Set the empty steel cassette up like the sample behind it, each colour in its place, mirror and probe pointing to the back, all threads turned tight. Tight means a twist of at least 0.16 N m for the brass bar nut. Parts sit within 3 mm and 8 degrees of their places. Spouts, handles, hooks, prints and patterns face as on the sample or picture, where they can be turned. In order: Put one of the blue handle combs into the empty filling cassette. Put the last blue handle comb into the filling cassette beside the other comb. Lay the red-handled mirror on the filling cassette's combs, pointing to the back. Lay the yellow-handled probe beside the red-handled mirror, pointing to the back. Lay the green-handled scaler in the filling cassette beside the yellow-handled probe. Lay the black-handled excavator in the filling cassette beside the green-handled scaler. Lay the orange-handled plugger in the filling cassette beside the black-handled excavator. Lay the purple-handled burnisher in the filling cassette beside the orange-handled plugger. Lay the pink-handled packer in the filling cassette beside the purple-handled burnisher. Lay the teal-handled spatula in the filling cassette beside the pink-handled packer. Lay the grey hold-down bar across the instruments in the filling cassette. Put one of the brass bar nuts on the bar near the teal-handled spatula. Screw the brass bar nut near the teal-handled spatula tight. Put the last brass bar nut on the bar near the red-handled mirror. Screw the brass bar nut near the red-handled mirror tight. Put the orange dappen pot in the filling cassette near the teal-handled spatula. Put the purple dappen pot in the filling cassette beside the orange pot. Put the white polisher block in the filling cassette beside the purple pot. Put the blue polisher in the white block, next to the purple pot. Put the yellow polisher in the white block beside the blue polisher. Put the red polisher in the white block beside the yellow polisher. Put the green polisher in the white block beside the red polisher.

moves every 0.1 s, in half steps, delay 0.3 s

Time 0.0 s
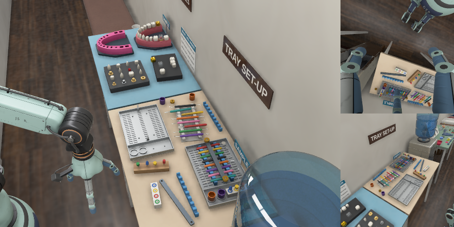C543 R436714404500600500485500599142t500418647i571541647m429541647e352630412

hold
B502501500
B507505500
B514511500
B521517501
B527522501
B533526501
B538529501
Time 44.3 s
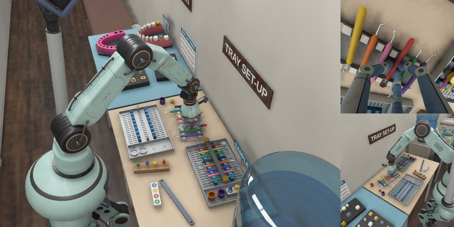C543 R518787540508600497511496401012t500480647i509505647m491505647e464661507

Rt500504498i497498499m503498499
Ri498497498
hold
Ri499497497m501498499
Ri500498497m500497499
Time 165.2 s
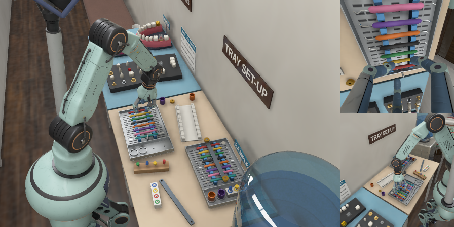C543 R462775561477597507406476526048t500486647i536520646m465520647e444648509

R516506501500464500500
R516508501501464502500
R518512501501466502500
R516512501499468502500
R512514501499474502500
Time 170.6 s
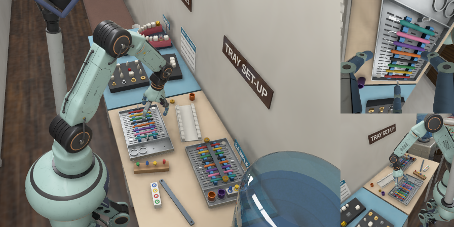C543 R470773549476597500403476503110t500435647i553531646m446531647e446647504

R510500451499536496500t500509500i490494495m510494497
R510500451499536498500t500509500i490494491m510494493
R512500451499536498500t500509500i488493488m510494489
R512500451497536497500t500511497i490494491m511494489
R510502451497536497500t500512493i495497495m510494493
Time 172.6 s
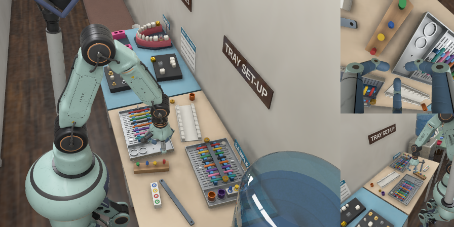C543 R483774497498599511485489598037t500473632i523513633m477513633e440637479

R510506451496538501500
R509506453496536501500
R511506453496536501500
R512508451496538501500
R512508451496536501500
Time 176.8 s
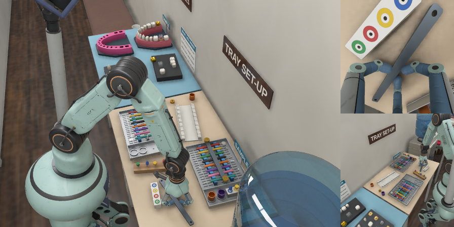C543 R499794443499600499586501550021t500479631i514510629m485510629e463653458

R500494500i497495498m504495498
R499484502
R497472510
R493460519
R488454534500502500500
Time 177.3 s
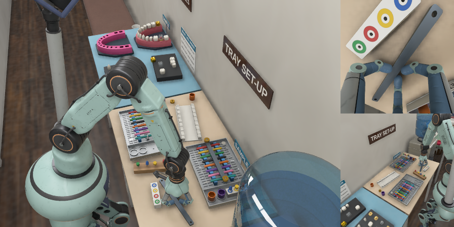C543 R499793443499600499586501550019t500480632i513510630m487510630e462652458

R482456549500504500500
R477460564500504500500i498494498m502494498
R474464574502506501500
R471470579502506501500
R471476579500506500500
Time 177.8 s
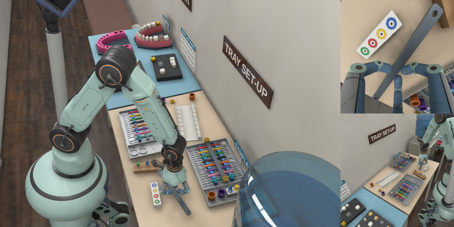C543 R495782451500600499587501549019t500480632i513510630m487510630e452643466

R470480581500506500500
R470482583502506501500
R472484582502506501500
R472486582502506501500i499494497m501494497
R470490583502504499500
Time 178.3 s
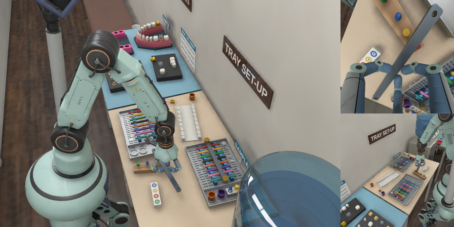C543 R488775473500600499590501544019t500480632i513509631m487509631e441637475

R470492583502504499500
R470492583502506501500
R470492583502506501500i500494498m500494498
R471496585500506500500
R471498585500506500500
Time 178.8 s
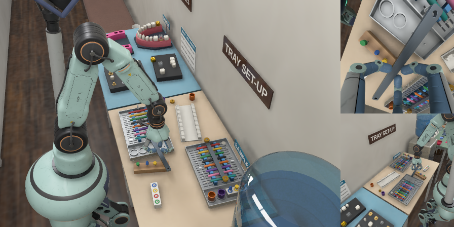C543 R479771495501600499592500539019t500480632i513509631m487509631e434635480

R471500585502506501500
R470500583502506501500
R469504585502506501500
R469508585502506501500
R472510582502506501500
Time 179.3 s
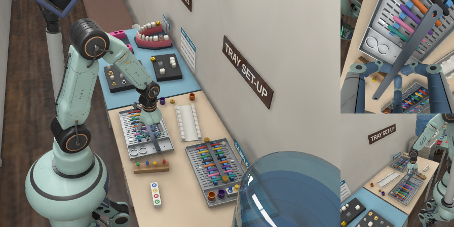C543 R471770518501600498594499534019t500479632i513509631m487509631e433636487

R473512578502506501500m499494499
R476518568
R479522558502502501500
R485524544502504501500t500507497i497496497m504496497
R490524528
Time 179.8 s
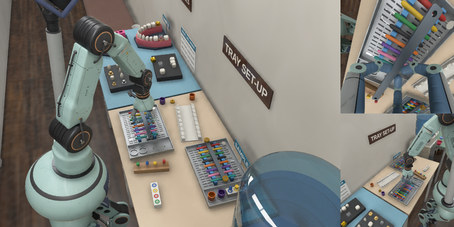C543 R463773539502600498596499528019t500479632i513509631m487509631e436639499

R496520513
R498514506
hold
hold
hold
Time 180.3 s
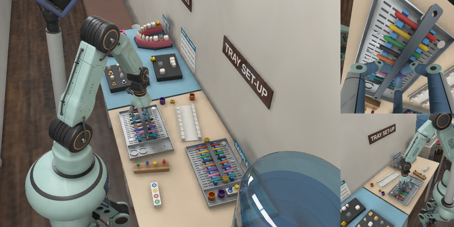C543 R460779548501600498596499527018t500480632i513510630m488510631e438643506

hold
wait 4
R500502500499500498500
R500502500499500496500m501495497
R500502500499500496500
R500502500497500495500
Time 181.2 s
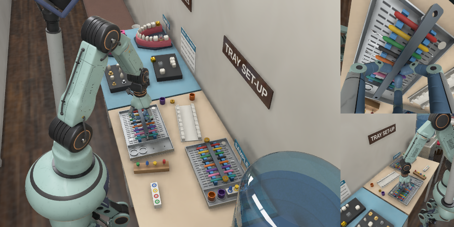C543 R460779548502600499596499527018t500480632i513510630m488510631e438643506

R500502500497500495500i497496497m502496497
R500502500499500496500
R500504500
R502506501
R502508501
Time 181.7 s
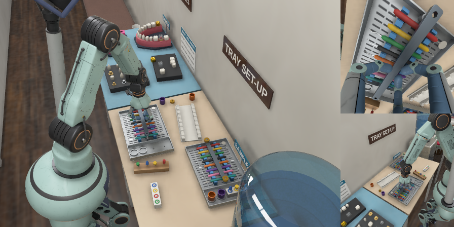C543 R460780548506600497596495527018t500480632i512510630m488510630e437643507

R500508500
R500500500
hold
hold
hold
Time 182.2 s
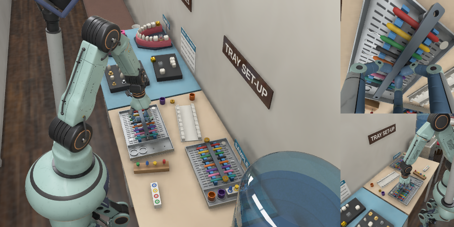C543 R460782548507600497596494527018t500480632i512510630m488510630e438644508

hold
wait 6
R500498500
R500494500
R498488499
R499484498
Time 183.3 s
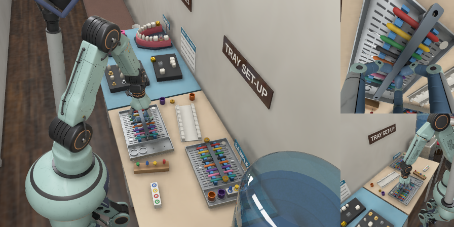C543 R461781548507600497596494527018t500480632i512510630m489510630e438644508

R499484498
R501494498
R500504500
hold
hold
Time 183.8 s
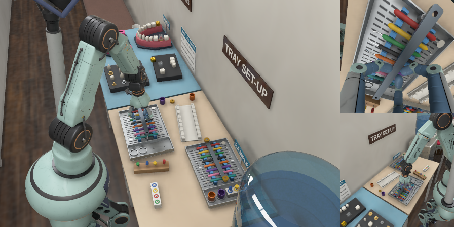C543 R460778547507600497596494527018t500480632i512510630m489510630e436642506

R500500500
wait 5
R502502501502500501500
R502504501
R502504501501500502500t500506496i499495498m501495498
R500506500
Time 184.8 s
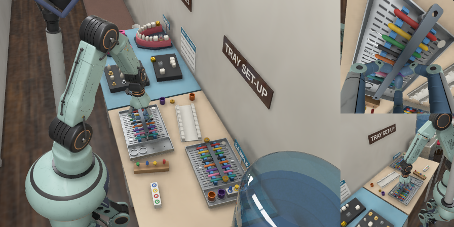C543 R460779548507600497596494527018t500480632i512510630m489510630e437643506

R500506500502500501500
R500506500
R500506500
R500508500
R500510500
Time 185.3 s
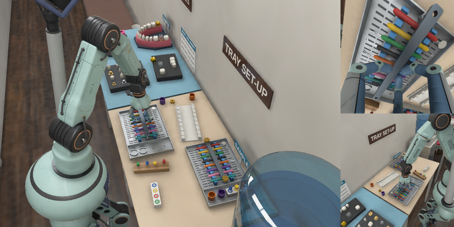C543 R461780548506600499596495527018t500480632i512510630m489510630e438644507

R500498500
hold
hold
hold
hold
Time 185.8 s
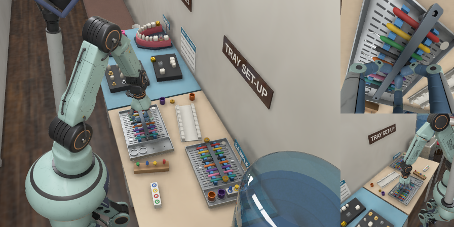C543 R461781548506600499596495527018t500480632i512510630m489510630e438644507

R500500500
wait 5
R500494500
R500488500
R498484501
R497486503501500498500
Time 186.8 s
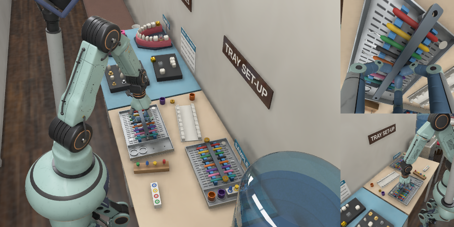C543 R461781548506600499596495527018t500480632i512510630m489510630e438644507

R499494502
R500504500
hold
Rm500494499
hold
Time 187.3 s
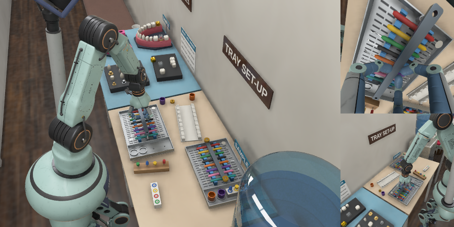C543 R460779548506600499596494527018t500480632i512510630m489510630e437643506

hold
Rt500506497i498496498m502496497
hold
hold
hold
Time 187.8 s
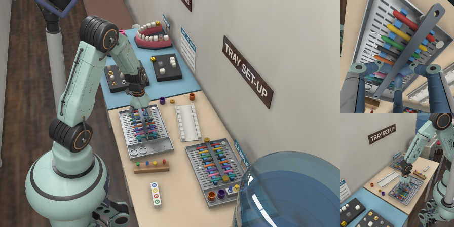C543 R460779548506600499596494527018t500480632i512510630m488510630e437643506

R500502500498500499500
R499504502497498497500
R499504502
R500504500
R502506501498500499500
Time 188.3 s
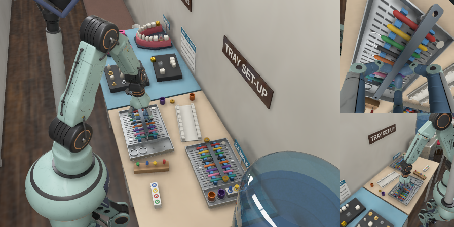C543 R460779548507600498596494527018t500480632i512510630m489510630e437643507

R502508501
R500508500
R499508498
R500510500
R500496500
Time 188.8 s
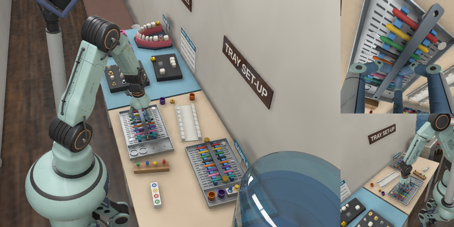C543 R460781548508600497596493528018t500480632i511510630m489510630e437644508

hold
hold
hold
hold
hold
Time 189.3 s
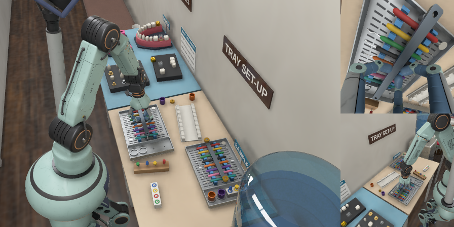C543 R460781548508600497596493528018t500480632i511510630m489510630e437644508

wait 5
R500494500502500501500
R500488500
R501484496504500501500
R502484494504500501500
R501494496
R500504500
R500506500
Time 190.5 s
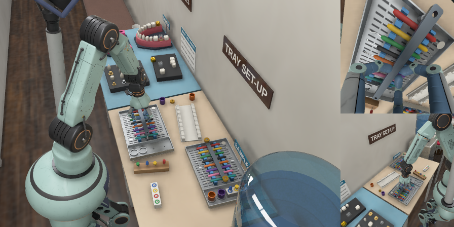C543 R461779548507600499596493528018t500480632i511510630m489510630e436642505

R500502500
hold
hold
hold
hold
hold
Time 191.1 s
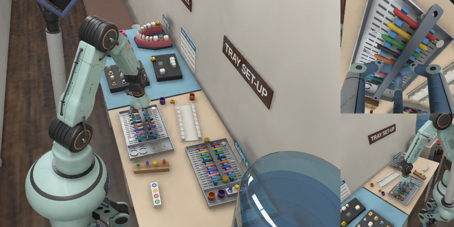C543 R461779548507600499596493528018t500480632i511510630m489510630e437642506

R500500500501500502500
R500504500
R500506500
R500506500
R500506500
R501508498
R500508500
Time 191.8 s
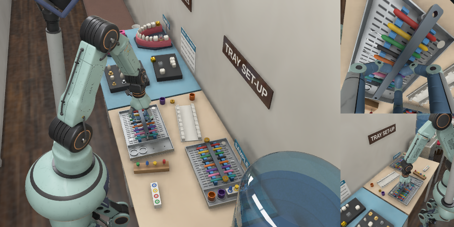C543 R461780548506600500596494528018t500480632i511510630m489510630e437643506

R500510500
R500500500
hold
R500498500
hold
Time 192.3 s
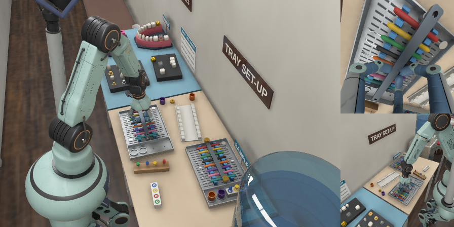C543 R461781547506600500596494527017t500480632i511510629m489510629e438644507

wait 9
R499500502
hold
R499500502
R499500502
R499502502
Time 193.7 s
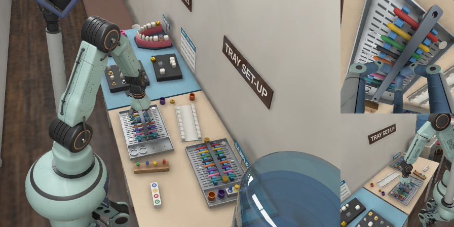C543 R461781548506600500596494527017t500480632i511510629m489510629e438644507

hold
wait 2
R498500501
R499502502
hold
hold
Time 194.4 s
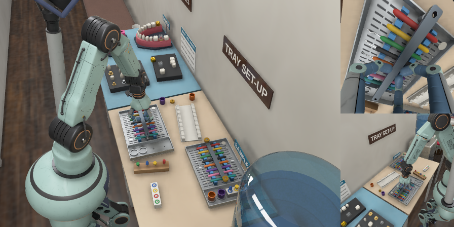C543 R460781548506600500596494527017t500480632i511510629m489510629e438644507

hold
R500502500
hold
hold
hold
hold
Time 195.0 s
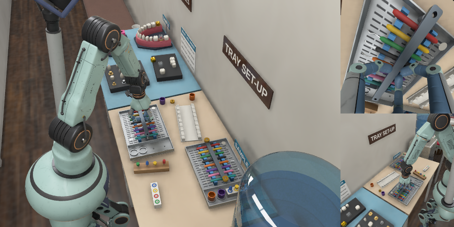C543 R460782548506600500596494527017t500480632i511510629m489510629e438644508

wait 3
R501504498
R498510499
R498512499
R500510500
R500510500
R500512500
R500510500
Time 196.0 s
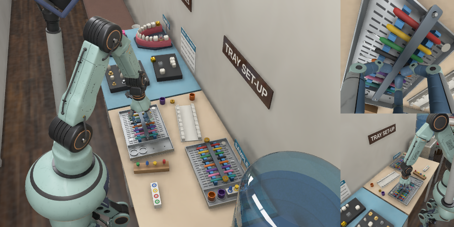C543 R460784548506600500596494527017t500480632i511510629m489510629e439645509

hold
hold
Rt500505498i499497498m501497499
Rt500502499i500499499m500499499
Rt500499500i501500500m499500500
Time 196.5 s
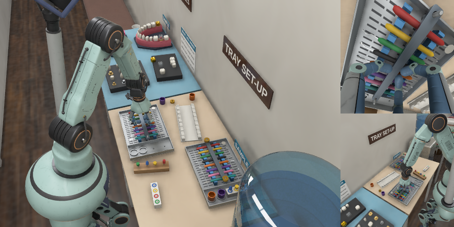C543 R460786548506600500596494527017t500480632i511510629m489510629e440646511

Rt500497500i503501500m497501500
Rt500495500i505502500m495502500
Rt500492501i509504502m491503502
Rt500496501i509503503m491503503
hold
Ri504500502m496500502
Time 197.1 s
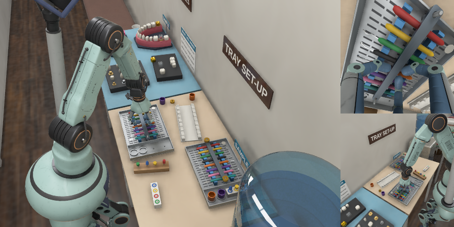C543 R460786548506600500596494527027t500475632i516512630m485512629e440646511

hold
hold
Ri501500500m499500500
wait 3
R501484498
R504464495500498500500
R515446477500492500500
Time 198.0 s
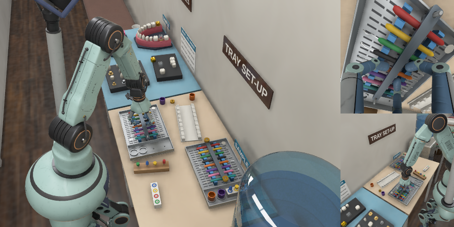C543 R460786548506600500596494527037t500473633i523514633m477513632e440646511

R533434459500486500500
R551440440500480500500
R563454427500474500500
R568466422500472500500
R571474419501472498500
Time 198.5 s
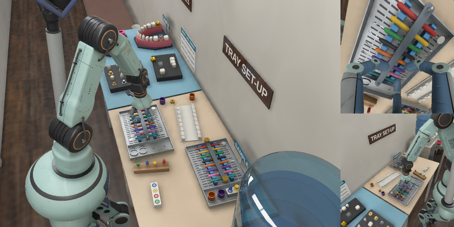C543 R465773542506600501594494535038t500473633i523514633m477513632e435639497

R574482417501472498500
R574486415500470500500
R576490416500470500500
R576494416500470500500
R576496416499470498500
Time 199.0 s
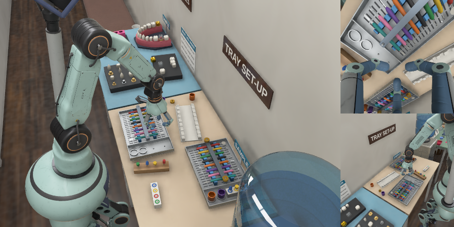C543 R484766520505600505582493557038t500473633i523514633m477513632e436636485

R576498416499470498500
R576502416500470500500
R576504416500470500500
R576506418498472499500
R573508419498472499500
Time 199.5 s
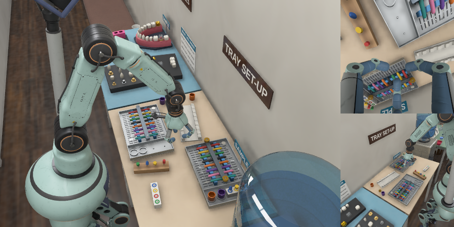C543 R505764498504600507563492578038t500473633i523514633m477513632e445639479

R573510419500470500500
R574512417500470500500
R574514417500472500500
R573514419500472500500
R575518420500472500500
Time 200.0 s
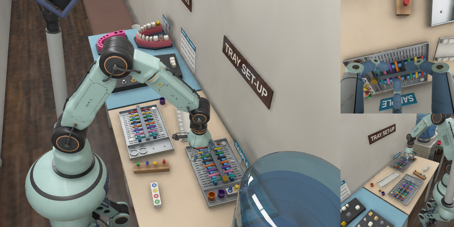C543 R525766476500600509539492592038t500473633i523514633m477513632e460649471

R573520419499472498500
R573524421499472498500
R573528421500472500500
R572534423500472500500
R567540426500472500500
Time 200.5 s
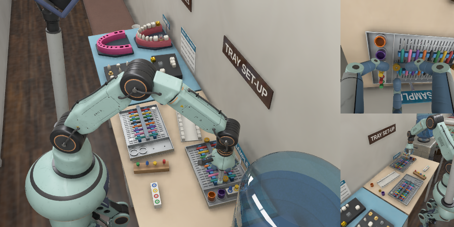C543 R545771453497600509513491599038t500473633i523514633m477513632e476665461

R557546439500478500500
R545550453498482499500
R526542474499490498500
R511530491
R502514499
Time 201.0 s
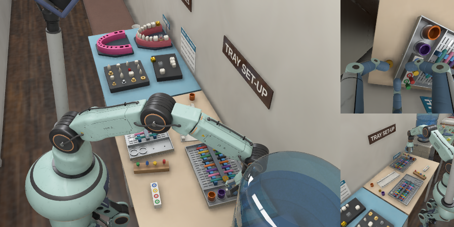C543 R563782434493599509489490599038t500473633i523514633m477513632e489692450

R500504500
R500500500500498500500
hold
hold
hold
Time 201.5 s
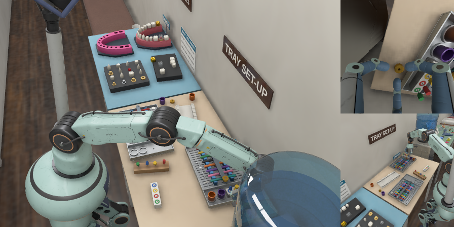C543 R565787432494599509486490599038t500473633i523514633m477513632e490696449

R503508503498502499500t500499500i501500500m499501500
R507516504
R507522504
R503524503
R501522502
R499516502
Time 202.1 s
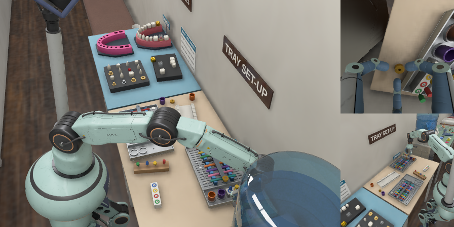C543 R566789433494599508486491599039t500472633i524514633m476514632e491698449

hold
hold
hold
Rt500506500i495498500m504497500
hold
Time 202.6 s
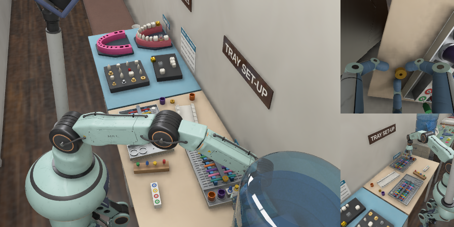C543 R566793433494600508486491599039t500472633i524514633m476514632e491700450

Ri496498500m504498500
Rt500503500i496497500m504498500
Rt500502500i496497500m504498500
Rt500503500i496497500m504498500
Rt500503500i500501500m500501500
Rt500504500m499501500
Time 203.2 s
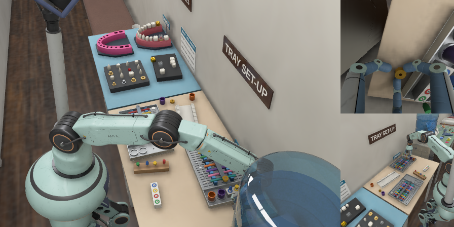C543 R566793433494600508486491599027t500479633i519511633m481511633e491700450

Rt500504500i500501499
Rt500504500
Rt500504500
Rt500504500
Rt500504500
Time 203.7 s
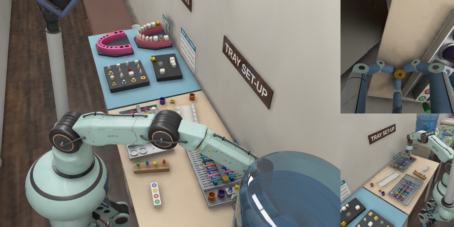C543 R566793433494600508486491599024t500484633i519511633m480511633e491700450

Rt500504500
Rt500499499i499500499m502499499
Rt500501498i495497497m505497497
Rt500503497i493496496m508496496
Rt500502498i495497497m505497497
